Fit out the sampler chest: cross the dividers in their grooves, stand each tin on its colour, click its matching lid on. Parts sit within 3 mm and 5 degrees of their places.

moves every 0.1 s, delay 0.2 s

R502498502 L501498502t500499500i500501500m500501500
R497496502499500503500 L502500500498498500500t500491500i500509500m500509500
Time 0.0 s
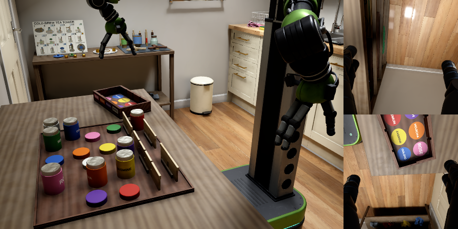C523 R441567586500600500408500462126t500425646i512574647m488574647e499480612 L578578408500600500592500538126t500575645i512426647m488426647e591496479

R488493501499500506500 L504502497494495500500t500488500i500512500m500512500
R476489501497500512500 L508504492489489501500t500489500i500511500m500511500
R465483500496501517500 L512506487484483501500t500489500i500511500m500511500
R460481501495501521500 L517507483479476502500t500489500i500511500m500511500
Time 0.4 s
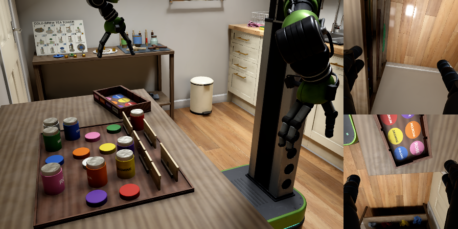C523 R438566585496600500408496461126t500425646i512574647m488574647e500481612 L578579407500600496591501542113t500566646i512436647m488436647e591496479

R460479501495501523500 L521506481475471502500t500489500i500511500m500511500
R467482503495501522500 L525505482473468503500t500489500i500511500m500511500
R477486504495501519500 L528502483473466504500t500489500i500511500m500511500
R489493507495502516500 L531500487473465505500t500489500i500511500m500511500
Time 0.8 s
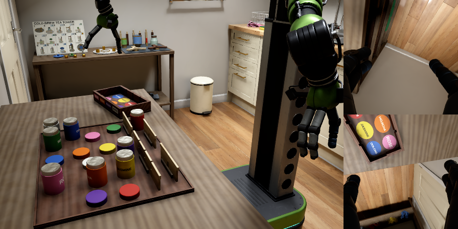C523 R422559585469595494412469464126t500425646i512574647m488574647e503488615 L585582399504595468572519566085t500552646i512450647m488450647e596502485

R499500508495501513500 L533497490474464505500t500489500i500511500m500511500
R510508510496501510500 L534495495475463506500t500489500i500512500m500512500
R519514512497501507500 L535494499476462507500t500488500i500512500m500512500
R529521513 L536493504477461507500t500488500i500512500m500512500
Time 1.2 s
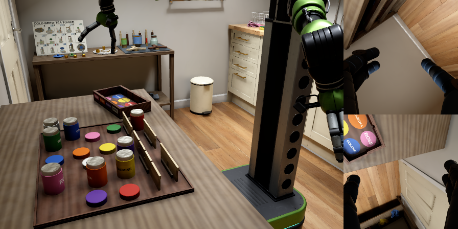C523 R420558587454588489418453467126t500425646i512574647m488574647e512498619 L596581394517582445538546580059t500538646i512463647m488463647e601508493

R536527514498501501500 L537493509477461508500t500487500i500513500m500513500
R543532515498500498500 L536493513478461509500t500487500i500513500m500513500
R548536517499500497500 L536493518479460510500t500493498i500505499m500505499
R553539519500500495500 L534493522480460511500t500481492i500515495m500515495
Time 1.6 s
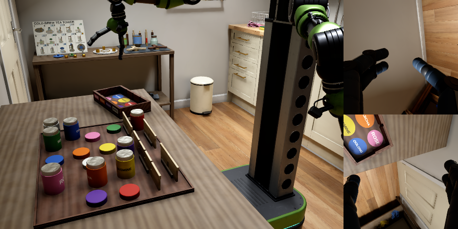C523 R431566591452587488419450469126t500425646i512574647m488574647e524508624 L609579396538568437496569572030t500524646i512477647m488477647e606514502

R557542520500500493500 L533494526481460512500t500494498i500505498m500505498
R561544522501501492500 L530496529482460513500t500486495i500512496m500512496
R564545523501501491500 L527497531483461514500t500507504i500496502m500496502
R565545525502501490500 L524498533484461515500
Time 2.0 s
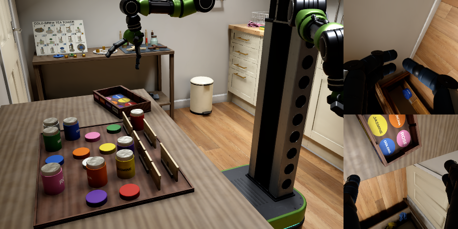C523 R447578597457589488416455469126t500425646i512574647m488574647e535514629 L620577402555562444461579548008t500512642i512486644m488486644e608517509

R566544526503500489500 L520498534485462515500i500494503m500494503
R566544527504500489500 L517499535486462516500
R566543528505500489500 L513500535486463517500
R566542530505501490500 L510501535487464517500
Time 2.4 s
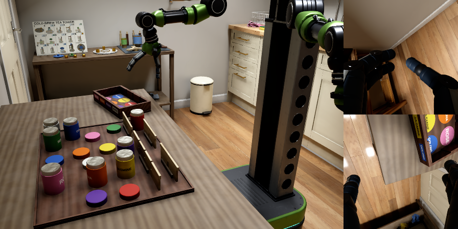C523 R470594605467594491411466469126t500425646i512574647m488574647e550520635 L628577414566564461434574508017t500517645i512483646m488483646e611520519

R566541532506501490500 L506501535488464518500
R565541534507500490500 L502500535488464520500
R564541535507500490500 L499499535488463521500
R563540537508500490500 L495499533488463522500
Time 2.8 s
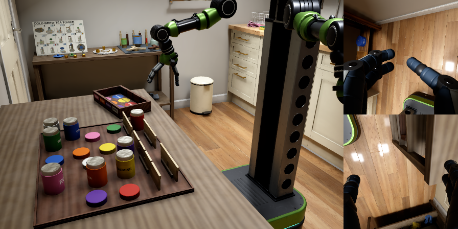C523 R493609615479598497408479468126t500425646i512574647m488574647e563522640 L631577426565573480425557466019t500518645i512483647m488483647e613522528

R562539538509499491500 L491498532489464523500
R556536537509498492500 L489497528490466523500
R548532534509498494500 L488495524491470522500
R536525528507498496500 L489495518493476518500
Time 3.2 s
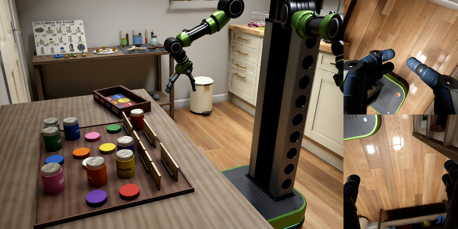C523 R517625629491599508406495465126t500425646i512574647m488574647e574522644 L628577439546589495439527426019t500518645i512483647m488483647e613522541

R525518521506498497500 L491495513495482514500
R515511514 L494497508497489509500
hold
hold
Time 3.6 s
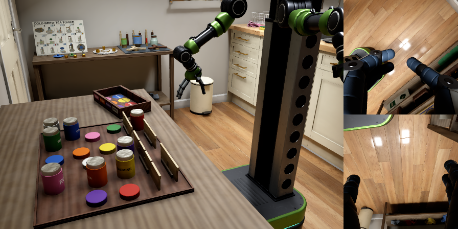C523 R527632637495599514407501463126t500425646i512574647m488574647e576522645 L625576443530595498454512412019t500518645i512483647m488483647e613522546

L500499500
hold
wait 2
L501499501
hold
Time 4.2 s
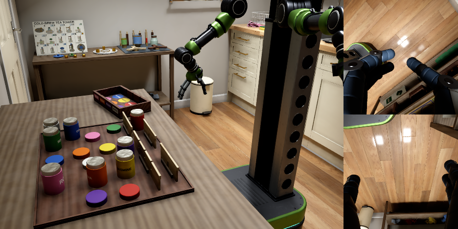C523 R528632638496599515407502463126t500425646i512574647m488574647e576522645 L624576444528596498456511411019t500518645i512483647m488483647e613522547

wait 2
L501499501 B501501497
B504504488
B509508476
B513511464
B517514453
